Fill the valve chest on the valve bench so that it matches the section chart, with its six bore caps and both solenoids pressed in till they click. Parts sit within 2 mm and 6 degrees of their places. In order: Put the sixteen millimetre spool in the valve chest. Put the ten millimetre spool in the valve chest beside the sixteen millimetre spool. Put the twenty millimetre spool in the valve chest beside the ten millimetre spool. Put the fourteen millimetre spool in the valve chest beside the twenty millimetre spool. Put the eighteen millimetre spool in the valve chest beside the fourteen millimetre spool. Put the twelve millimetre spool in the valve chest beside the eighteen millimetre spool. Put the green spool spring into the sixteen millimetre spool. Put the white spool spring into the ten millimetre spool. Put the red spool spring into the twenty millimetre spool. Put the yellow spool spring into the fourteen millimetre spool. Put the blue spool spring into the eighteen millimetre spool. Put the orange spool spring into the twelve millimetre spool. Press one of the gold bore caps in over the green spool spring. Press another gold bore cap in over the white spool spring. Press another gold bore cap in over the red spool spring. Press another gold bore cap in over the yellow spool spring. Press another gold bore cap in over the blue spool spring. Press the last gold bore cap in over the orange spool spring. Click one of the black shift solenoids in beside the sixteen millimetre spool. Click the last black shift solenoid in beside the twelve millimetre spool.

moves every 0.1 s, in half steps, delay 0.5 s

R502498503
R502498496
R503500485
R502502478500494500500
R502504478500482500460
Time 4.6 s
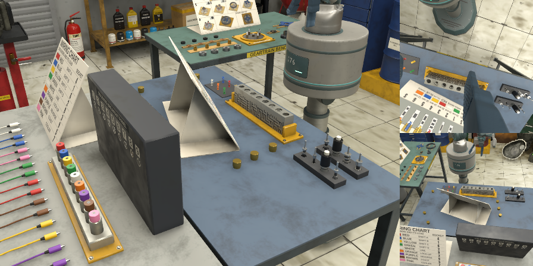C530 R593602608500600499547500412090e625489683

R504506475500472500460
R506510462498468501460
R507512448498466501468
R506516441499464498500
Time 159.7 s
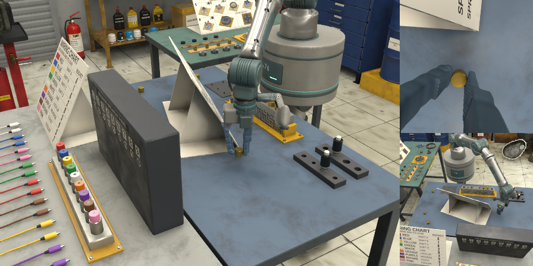C530 R531671514500600500600500499025e564563593

R541466605503478498500
R541468605502478499500
R541468605502478499500
R542468607502478499500
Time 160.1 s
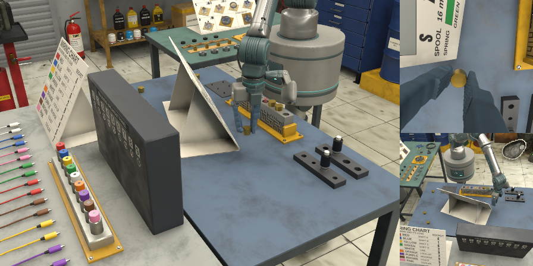C530 R539662536500600499599501513025e567539603

R541468605503478498500
R538472596503478498500
R532476581502480499500
R525484560502488499500
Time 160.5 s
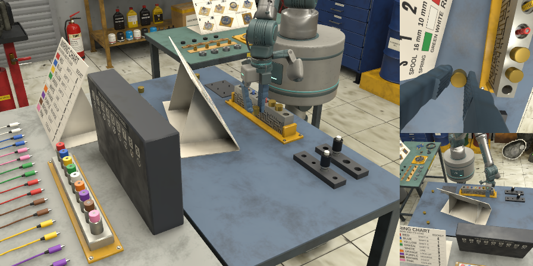C530 R547656555501600499596500527025e572521614

R517490541
R507496521
hold
hold
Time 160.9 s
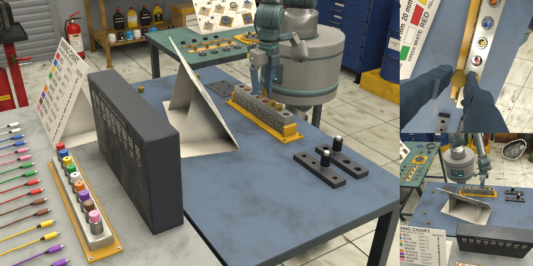C530 R556650578501600500590499544025e577509627

hold
R502510503
R504524502
R504534502
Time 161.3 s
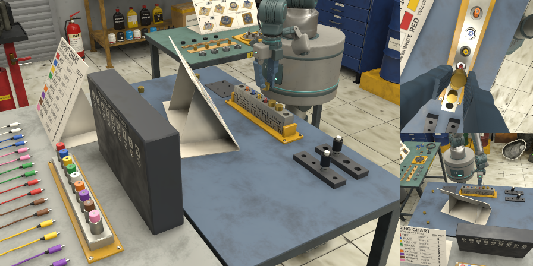C530 R559648585501600501588498547025e579505633

R501534502
R499528503
R500520504
R502516503
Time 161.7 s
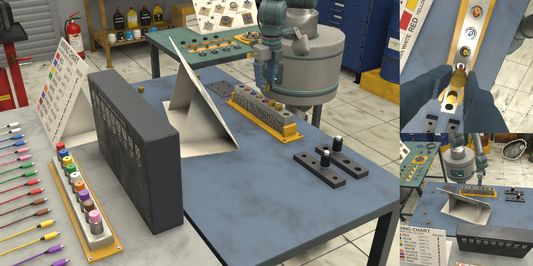C530 R559650585501600501588498547025e579505632

R502514503
R501512502
R499512503
R499516503
